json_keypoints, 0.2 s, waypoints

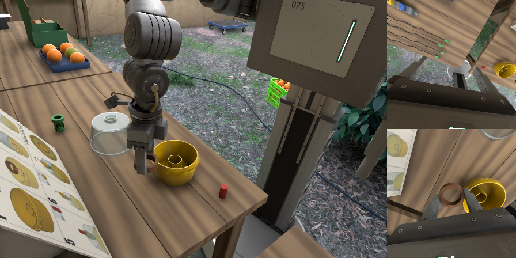R 563 -149 921, 1 0 -100, -83 -56 0, 56. L 560 295 1160, 0 0 -100, 0 -100 0, 110. Base. Camera 864 226 1340, -65 -52 -56, -67 74 9
{"right": {"points": [562.3, -149.2, 1040.9, 594.5, -127.9, 921.1, 531.3, -170.2, 920.7]}, "left": {"points": [560.6, 294.6, 1280.2, 560.4, 229.5, 1160.2, 560.5, 359.5, 1160.1]}, "base": [0.0, 0.0, 0.000]}

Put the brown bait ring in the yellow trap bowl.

{"right": {"points": [514.8, -149.9, 1046.7, 544.2, -130.0, 926.7, 484.9, -169.6, 926.8]}, "left": {"points": [560.5, 294.7, 1280.1, 560.5, 229.6, 1160.2, 560.5, 359.6, 1160.1]}}
